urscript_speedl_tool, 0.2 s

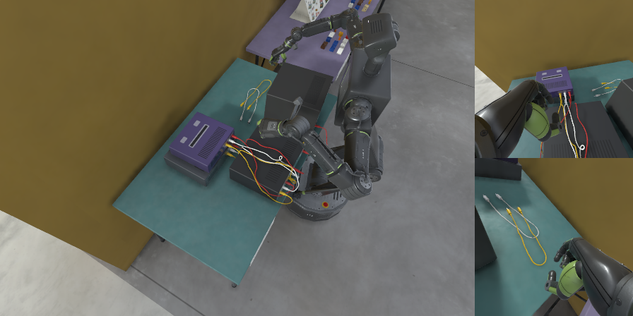R 252 1271 1440, 5 98 -18, -100 5 0, 11, tips 18 29 106, 17 66 108, 6 44 74, -10 40 66, -21 39 59. L 134 972 719, 12 91 40, 96 0 -27, 11, tips 18 -29 106, 17 -65 107, 6 -43 74, -10 -40 66, -21 -39 60. Base. Camera 1391, 0 86 51, 100 0 0

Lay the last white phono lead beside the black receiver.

speedl(in_tool([-0.035, 0.045, 0.202, -0.01, -0.03, -0.10]), a=5) # right
rq_move(226) # right
set_thumb([0.000, 0.000, 0.000]) # right
set_index([0.000, 0.000, 0.000]) # right
set_middle([0.000, 0.000, 0.000]) # right
set_ring([0.000, 0.000, 0.000]) # right
set_little([0.000, 0.000, 0.000]) # right
speedl(in_tool([0.000, -0.002, 0.001, 0.00, 0.00, 0.00]), a=5) # left
rq_move(227) # left
set_thumb([0.000, 0.000, 0.000]) # left
set_index([0.000, 0.000, 0.000]) # left
set_middle([0.000, 0.000, 0.000]) # left
set_ring([0.000, 0.000, 0.000]) # left
set_little([0.000, 0.000, 0.000]) # left
set_base([0.000, 0.000, 0.00])
